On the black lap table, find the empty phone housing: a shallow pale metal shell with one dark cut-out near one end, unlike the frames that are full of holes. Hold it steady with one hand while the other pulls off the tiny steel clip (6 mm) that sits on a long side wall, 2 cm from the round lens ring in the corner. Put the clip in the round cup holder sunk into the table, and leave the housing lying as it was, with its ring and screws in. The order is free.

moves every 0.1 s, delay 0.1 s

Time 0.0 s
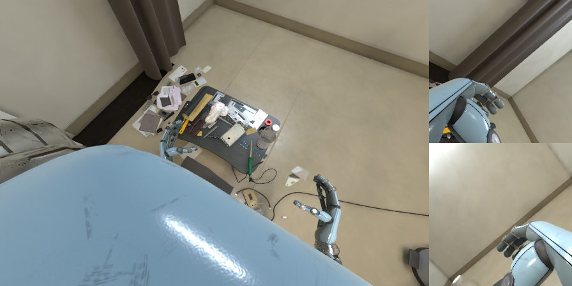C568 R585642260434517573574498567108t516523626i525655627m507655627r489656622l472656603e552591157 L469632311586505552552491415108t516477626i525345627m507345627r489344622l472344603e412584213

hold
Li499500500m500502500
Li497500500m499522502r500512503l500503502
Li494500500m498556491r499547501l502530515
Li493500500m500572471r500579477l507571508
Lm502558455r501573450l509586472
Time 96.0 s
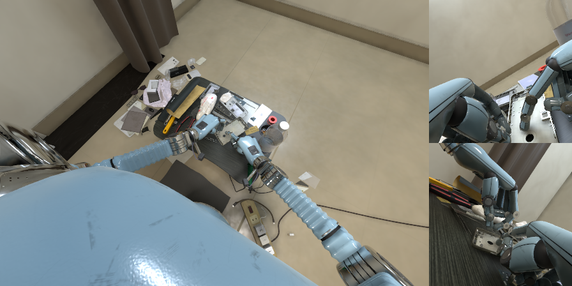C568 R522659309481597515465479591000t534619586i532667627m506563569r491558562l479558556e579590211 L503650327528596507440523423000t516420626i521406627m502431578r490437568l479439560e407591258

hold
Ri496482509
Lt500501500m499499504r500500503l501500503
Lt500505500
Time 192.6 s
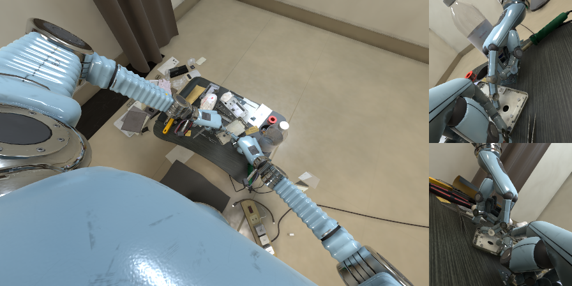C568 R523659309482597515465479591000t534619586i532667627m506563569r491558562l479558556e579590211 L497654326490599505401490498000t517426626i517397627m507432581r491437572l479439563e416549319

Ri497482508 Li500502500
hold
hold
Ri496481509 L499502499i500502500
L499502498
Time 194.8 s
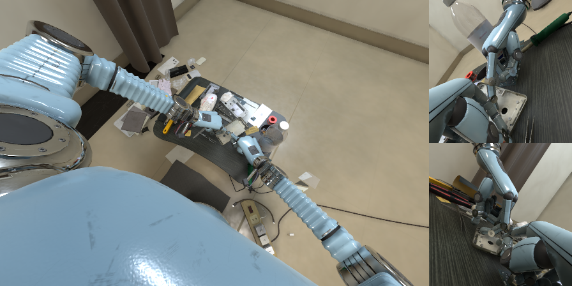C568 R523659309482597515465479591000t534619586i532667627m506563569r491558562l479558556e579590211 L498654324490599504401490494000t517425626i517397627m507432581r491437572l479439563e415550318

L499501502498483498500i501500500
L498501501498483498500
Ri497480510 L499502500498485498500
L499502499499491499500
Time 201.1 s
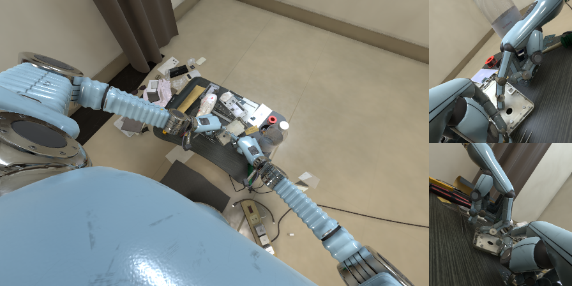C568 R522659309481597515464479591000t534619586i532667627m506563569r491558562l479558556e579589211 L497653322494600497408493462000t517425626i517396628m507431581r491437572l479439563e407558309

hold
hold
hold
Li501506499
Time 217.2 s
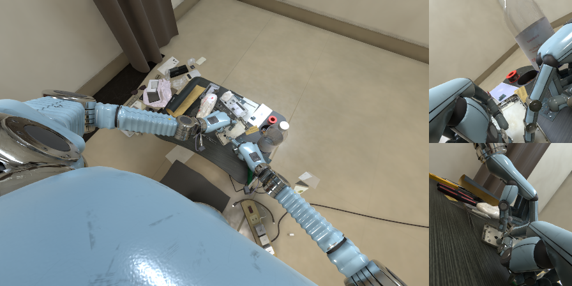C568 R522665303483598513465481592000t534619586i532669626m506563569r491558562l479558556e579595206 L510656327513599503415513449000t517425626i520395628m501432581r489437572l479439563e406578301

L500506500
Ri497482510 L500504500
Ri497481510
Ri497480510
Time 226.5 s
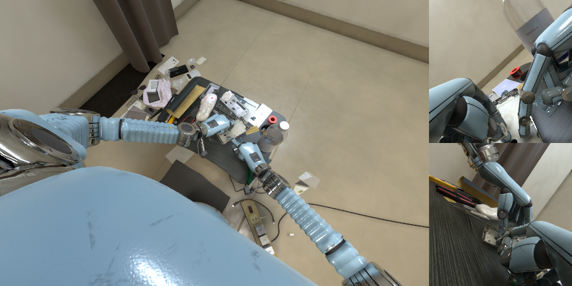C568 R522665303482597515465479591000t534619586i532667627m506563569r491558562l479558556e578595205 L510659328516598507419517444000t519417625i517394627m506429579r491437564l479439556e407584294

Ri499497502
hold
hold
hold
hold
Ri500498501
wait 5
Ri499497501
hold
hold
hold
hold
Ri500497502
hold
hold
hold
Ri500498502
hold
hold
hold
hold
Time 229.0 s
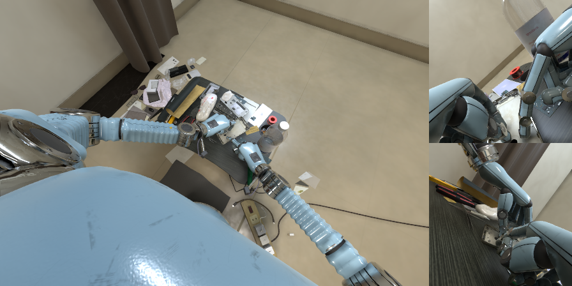C568 R522665303482597515465479591000t534619586i532667627m506563569r491558562l479558556e578595205 L510659328516598507419517444000t519417625i517394627m506429579r491437564l479439556e407584294

hold
Ri499498501
hold
hold
Ri499497501
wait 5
R501504499 L500498500
R501507497 L500495500t498502500i499498500m501501499r500500502l501500501
R501509496i500497502 L504494503500502500500t497514502i499493500m501502501r500501504l500500502
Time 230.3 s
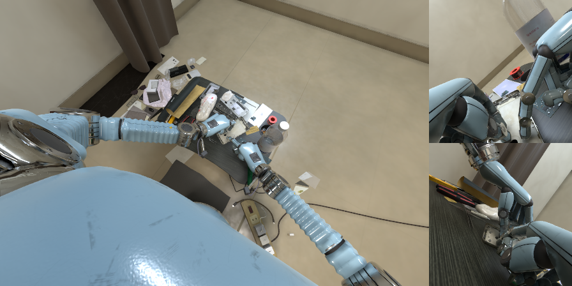C568 R522665303482597515465479591000t534619586i532668626m506563569r491558562l479558556e578595205 L510658328516598507419517444000t519417625i517394627m506429579r491437564l479439556e406584294

R501511496i500496503 L508493506500504501500t498519502i499489500m500501502r500500506l500500502
R501511497 L510492508500505501500t498516502i500491500m500501502r500500506l500500502
R501510497 L510492509500505500500t499510501m500501502r500500503l501500502
R501509498i499491506 L508494507499504500500t499508501r499500502l501500502
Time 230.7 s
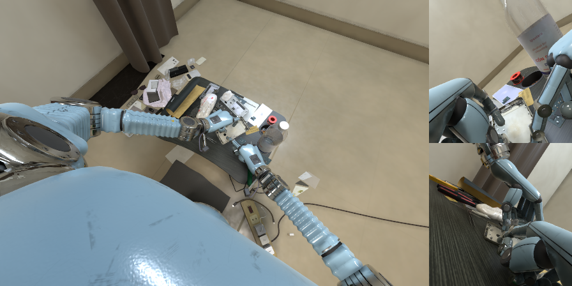C568 R524661301481597517466477591000t534619586i533672623m506563569r491558562l479558556e577591201 L515649329516599507416517449011t517435627i516383627m507431581r491437571l479439559e410575298

L506495505t499507499l501500502
Ri498489507 L503497503500501501500t500499498l500500502
Ri498488508 L501499501
Ri498487508 Ll501500501
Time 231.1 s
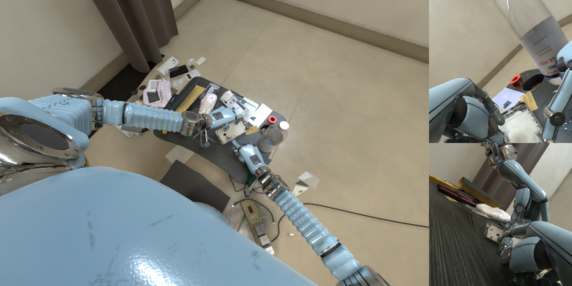C568 R522667303480596518465476591000t534619586i533673623m506563569r491558562l479558556e575597203 L515654333515599506414516451020t516443628i516382627m507430582r490437572l479439562e410578304

Ri498486509
Ri497485509
Ri497483510
hold
R501509497i497483510
Ri497482510
L500500500
hold
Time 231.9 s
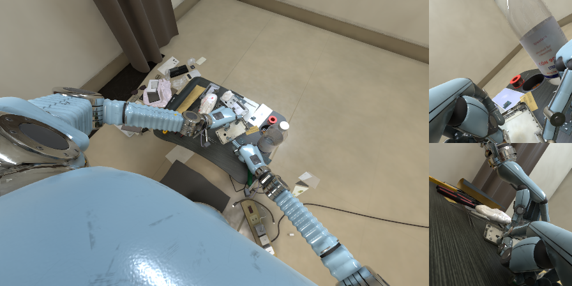C568 R522667303480596519466475591000t534619586i532670625m506563569r491558562l479558556e575597203 L515654333515599506414516451018t517441627i516382627m507430582r490437572l480439562e411578304

R501510497i497482509 Li500501500
Ri497481510 L500501499t499490500i500511500
Ri497481510 L499503497501501500500t500488499
Ri497480509 L498504495503501500500t499494501i500501500m500501498r500500498
L498504494503501500500t499496499i500503500m501501496r500500496l500500497
Ri497480510 L499504495503500500500t499498500m500501500r500500499l500500501
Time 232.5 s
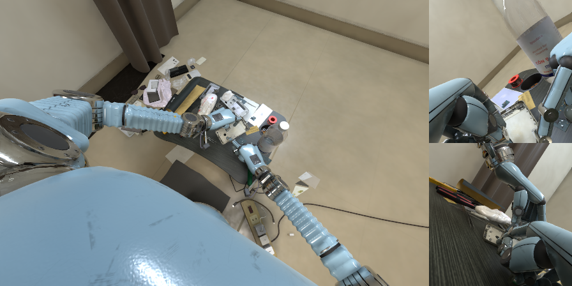C568 R522667303480596519466475590000t534619586i532668626m506563569r491558562l479558556e575597203 L515655331515599508414517452005t517432627i516391627m507430582r490437572l480439562e410579302

L499503496502500501500t499497500i500501500
L499503497501501501500t499496500i500502500m500501497r500499499l501500500
L499502499501501500500t499498500i500501500m501500500r500499500l501500501
Ri497480510 Li500503500m501500497r500500498l501500498
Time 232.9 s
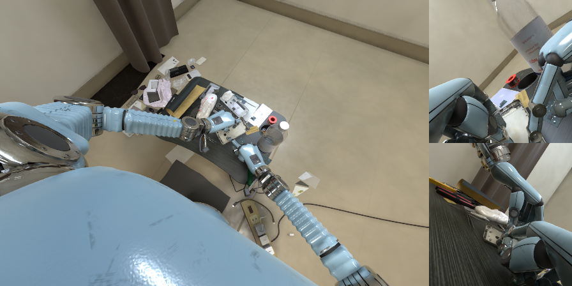C568 R522667303479596519466475590000t534619586i532667626m506563569r491558562l479558556e575597203 L514656330514598511413518454001t518428628i516392627m506431582r490437571l479439562e409581300

Lm501501496r500500497l501500497
L501500500i500504499r500500496
Lt498500498i499500500m500499500r500500502l500500502
L500500500t498503499i500499500r500500503
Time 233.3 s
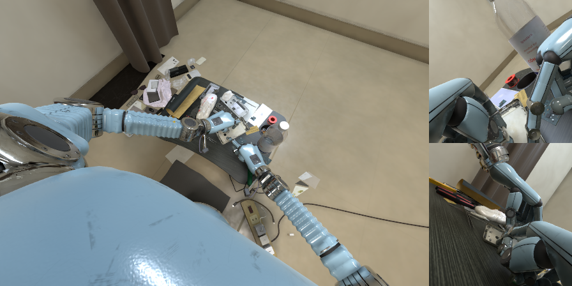C568 R522666303479596519466475590000t534619586i532667627m506563569r491558562l479558556e575597203 L514656329514598511413518454000t519426627i516394627m507433581r491437568l480439559e409582299

Ri497480510
Lr500500501l501500501
Lt499501500
Ri497479510
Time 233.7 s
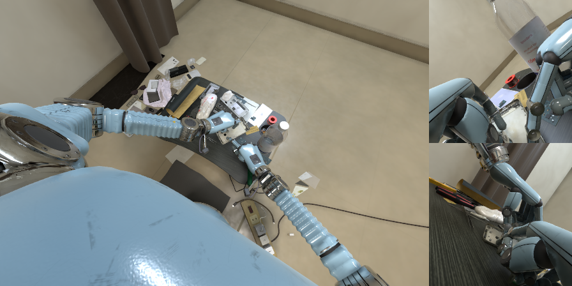C568 R522666303479596519466475590000t534619586i532667627m506563569r491558562l479558556e575597203 L514656329514598511413518454000t517429626i516393627m507432581r491437571l480439562e409582299

L500501499
L500503498
L500503498
L500503500
hold
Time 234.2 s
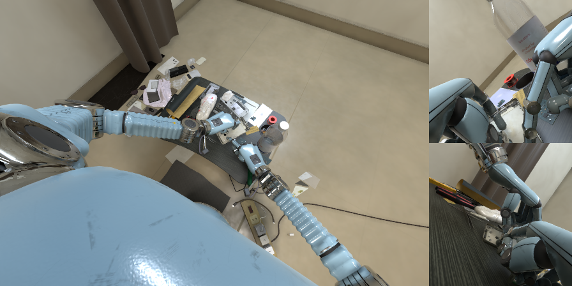C568 R522666303479596519466475590000t534619586i532667627m506563569r491558562l479558556e575597203 L514657329514598511413518454000t517429626i516393627m507432581r491437572l480439562e409582299

L501502501
L502502501
L502502501
Ri498479510 L501503501
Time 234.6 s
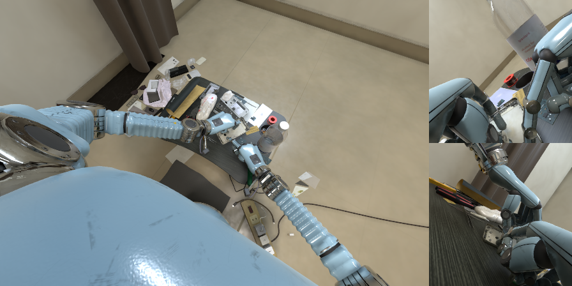C568 R524661301479596519466475591000t534619586i532667627m506563569r491558562l479558556e576591201 L517652327514598511413518454000t517429626i516393627m507432581r491437572l480439562e412577297

L501503501
L501503501t499500500
L501503501
Lt499501500
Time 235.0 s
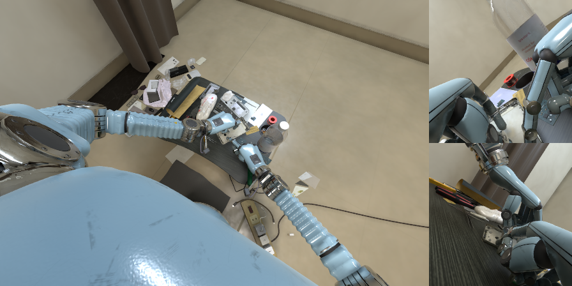C568 R524661302480596519466475591000t534619586i532667627m506563569r491558562l479558556e576591201 L517652327514598511413518454000t516429626i516393627m507432581r491437572l480439562e412577297

hold
L500503501t499502501
Ri497479509 Lt499502501
Lt499502501
L499503500t499502500
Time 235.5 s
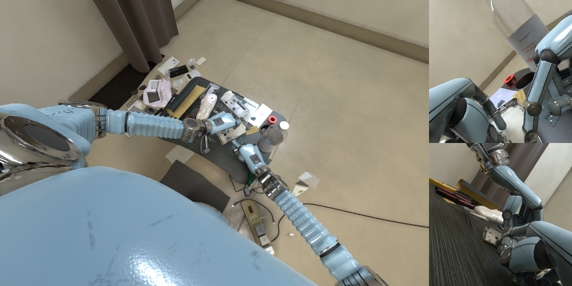C568 R524661302479596519466475591000t534619586i532666627m506563569r491558562l479558556e576591201 L517651328514598511413518454001t516430627i516393627m507432581r491437572l480439562e412577298

R502512495i497481509 L498502500t499503500
Ri497480509 L498502499t499503501
Ri497481509 Lt499503501
Lt499502501
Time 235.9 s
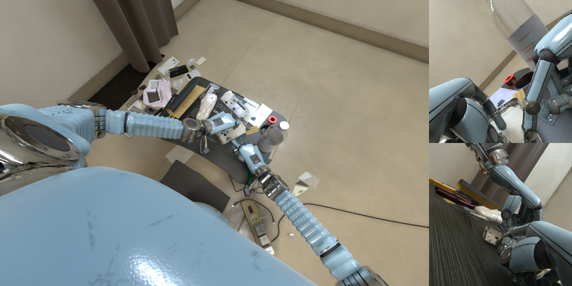C568 R522666303479596519466475590000t534619586i532666627m506563569r491558562l479558556e575597203 L515657329514598511413518454003t515432627i516393627m507432581r491437572l480439562e410583299

L500501500
hold
L499502500t500501500
Ri496482510 Lt500501500
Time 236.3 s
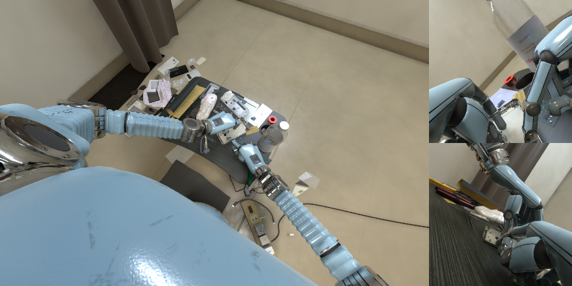C568 R522666303479596519466475590000t534619586i532666627m506563569r491558562l479558556e575597203 L515657329514598511413518454007t515435628i516393627m507430581r491437572l480439562e410583299

hold
Lt500501499
Ri497482509 Lt499503499
Lt499500499
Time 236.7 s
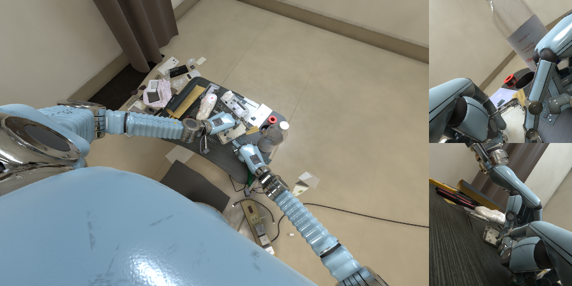C568 R522666303479596519466474590000t534619586i531667628m506563569r491558562l479558556e575597203 L515657329514598511413518454011t516439628i516393627m507430582r491437572l480439562e410583299

Ri498483508 Lt499498499
Lt500493498
Lt499493498
Ri497482508 Lt500492500
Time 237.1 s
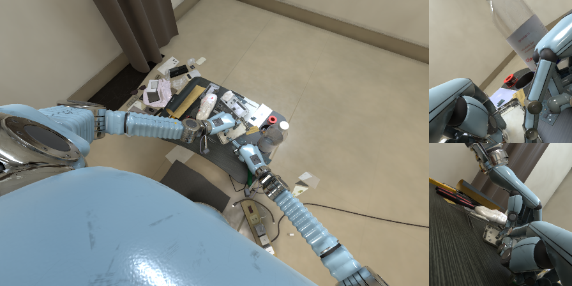C568 R522666303479596519466474590000t534619586i532667627m506563569r491558562l479558556e575597203 L515657329514598511413518454010t516438627i517393627m507430581r491437572l480439562e410583299

Lt500494500
Lt500494500
hold
Lt499499500
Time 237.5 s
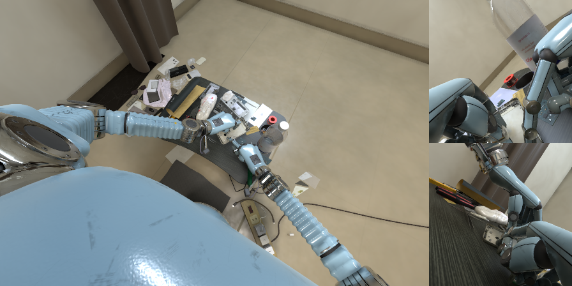C568 R522666303479596519466475590000t534619586i532666627m506563569r491558562l479558556e575597203 L515657329514598511413518454002t517430627i517393627m507431581r491437572l480439562e410583299

L500499500
L500496499
Ri497483509 L499494500
L498494501t499500500
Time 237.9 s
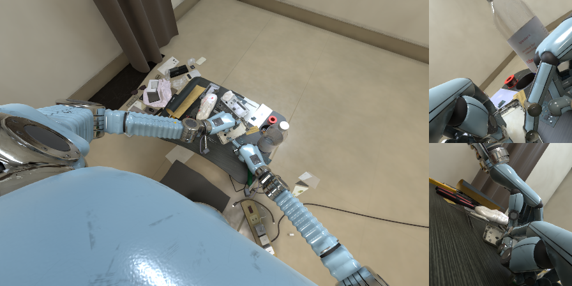C568 R522666303479596519466475590000t534619586i532666627m506563569r491558562l479558556e575597203 L515656329514598511413518454002t517430627i517393627m507431582r491437572l480439562e410582299

L498495502m500499500
L498496502
L498498501
hold
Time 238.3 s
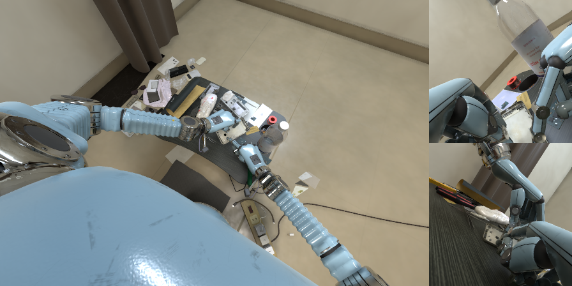C568 R522666303479596519466475590000t534619586i532667627m506563569r491558562l479558556e575597203 L514654330514598511413518454002t517430627i517393627m507431582r491437572l480439562e409580300

hold
L500500500
hold
Ri498482508 Lm499500500
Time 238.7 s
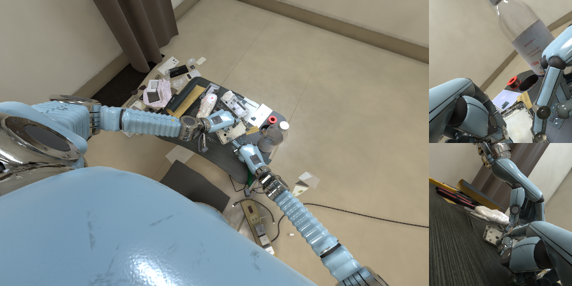C568 R522666303479596519466475590000t534619586i532667627m506563569r491558562l479558556e575597203 L514654329514598511413518454002t517430627i517393627m507431582r491437572l480439562e408580300

Lt499500500
L500502500500501501500t500496499i500504500
L500504497500505504500
Ri497483509 L499506495499509506500
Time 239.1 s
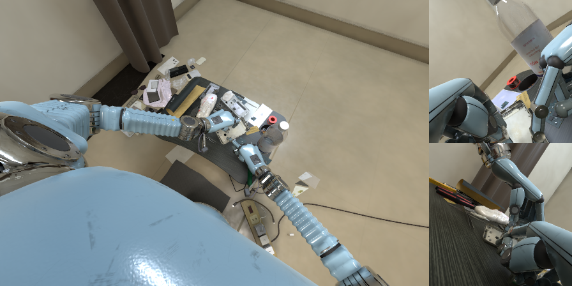C568 R522666303479596519466475590000t534619586i532666627m506563569r491558562l479558556e575597203 L514654329513598511412517455001t517429627i517394627m506431582r491437572l480439562e408580301

L499506496499510506500
L499505497499508506500
L499503498499505504500
L499502499500503502500t500501501i500501500m500500499r500500499
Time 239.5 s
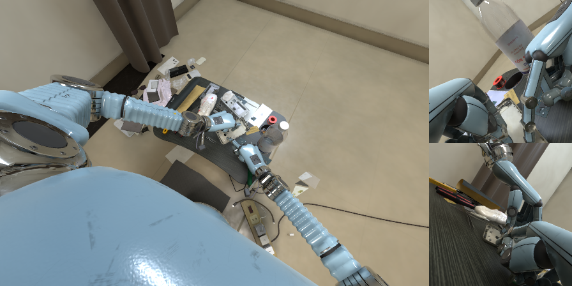C568 R522666303479596519466475590000t534619586i532667627m506563569r491558562l479558556e575597203 L513656327506599509406509467000t518428627i517394627m506431581r491437572l480439562e411574308

L499504500t499503501i499500500m500499500r500499500
L500506501t499498500i499502500m500500501
Ri497482509 L500505501t499501501
L500503500t499499499i500503500
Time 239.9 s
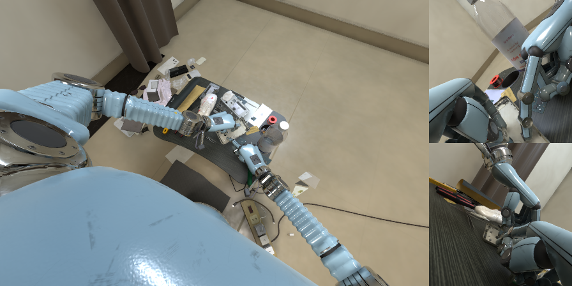C568 R522666303479596519466475590000t534619586i532667627m506563569r491558562l479558556e575597203 L513658328505599509405508468000t518427627i517394627m506431581r491437572l480439562e412574309

Lt499499499m500499500
Lt499498499
Lt499499499
hold
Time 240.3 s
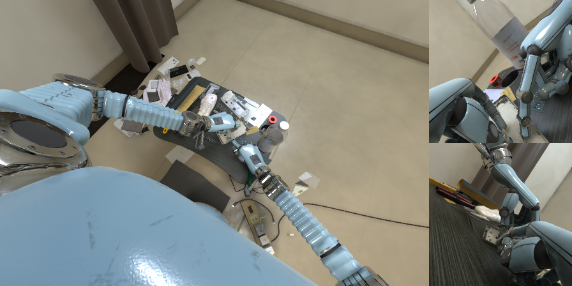C568 R522666303479596519466475590000t534619586i532667627m506563569r491558562l479558556e575597203 L513658327505599509405508468000t517426627i517395627m506431581r491437572l480439562e412574309

Lt498499499
Lt499500500
Lt499500501
hold
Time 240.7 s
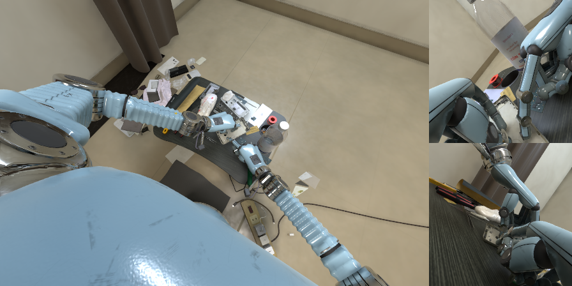C568 R522666303479596519466475590000t534619586i532667627m506563569r491558562l479558556e575597203 L513658327505599509405508468000t517425626i517395627m506431581r491437572l480439562e412574309

hold
Ri497481509
hold
hold
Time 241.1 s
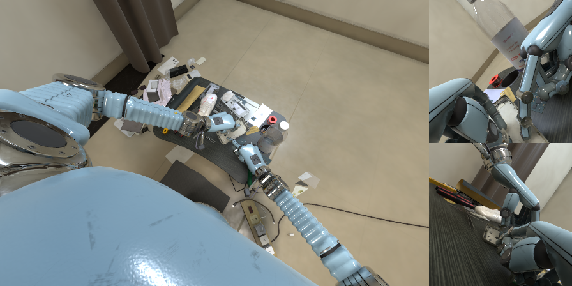C568 R522666303479596519466475590000t534619586i532667627m506563569r491558562l479558556e575597203 L513658327505599509405508468000t517426627i517395627m506430581r491437572l480439562e412574309

Ri497482509 Lt499499499
hold
hold
Lt499500499
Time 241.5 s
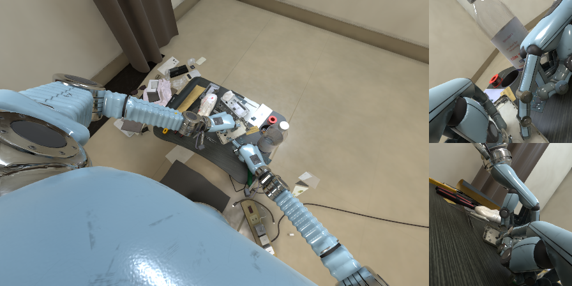C568 R522666303479596519466475590000t534619586i532666627m506563569r491558562l479558556e575597203 L513658327505599509405508468000t517425626i517395627m506431581r491437572l480439562e412574309

hold
hold
Lt500500501
hold
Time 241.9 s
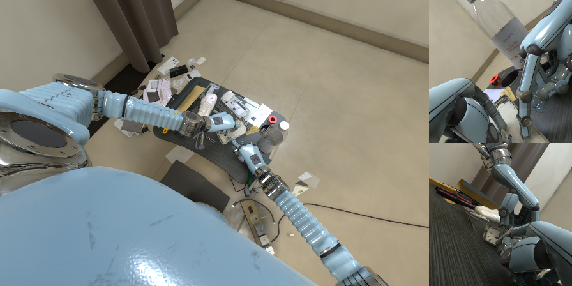C568 R522666303479596519466475590000t534619586i532666627m506563569r491558562l479558556e575597203 L513659327505599509405508468000t517425626i517395627m506431581r491437572l480439562e412574309

Lt500500501
hold
hold
Ri497483509 Lt499499500i500501500
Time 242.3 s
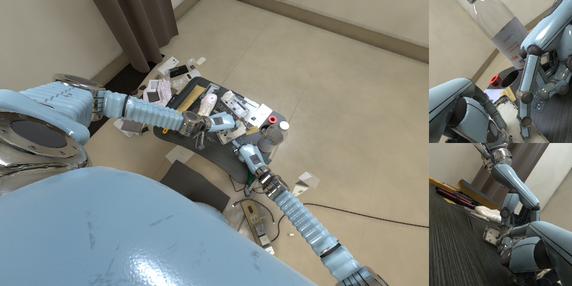C568 R522666303479596519466475590000t534619586i532666627m506563569r491558562l479558556e575597203 L513658327505599509405508468000t517426627i517395627m506431581r491437572l480439562e412574309

Lt499496500i500505500
Lt499499500i500505500
hold
Lt499492498i500505500
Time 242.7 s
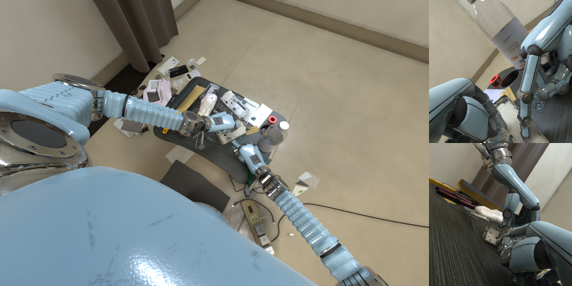C568 R524661301479596519466475590000t534619586i532667627m506563569r491558562l479558556e577591201 L515653325505599509405508469000t517426628i517396628m506430581r491437572l480439562e414568307

Li500505500
Lt499500500i500506500
Lt499494498i501506500
hold
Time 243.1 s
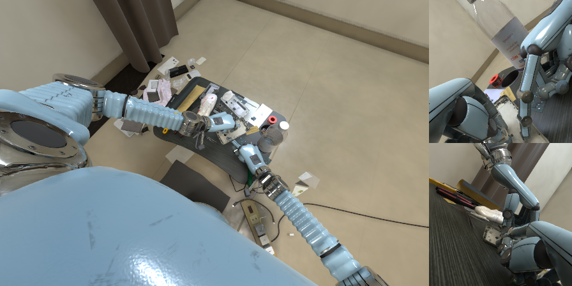C568 R522666303479596519466474590000t534619586i532667627m506563569r491558562l479558556e575597203 L513658327505599509405508468000t517423627i517398628m506430581r491437572l480439562e412574309

Li501506500
Li501506499m499501501
Lt499498500i501503499m499502499r500500499l500500499
Lt499498499i501502499m499501497r499500496l500500497
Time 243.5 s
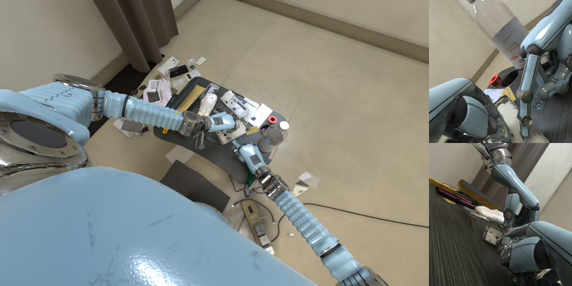C568 R522666303479596519466474590000t534619586i532667627m506563569r491558562l479558556e575597203 L513658327505599509405508468000t517419626i519404628m506429581r491437572l480439562e412574309

Lm500501496l501500497
L500501500m500500496r500500496l501500497
Lm500500496r500500496l501500497
L500501501
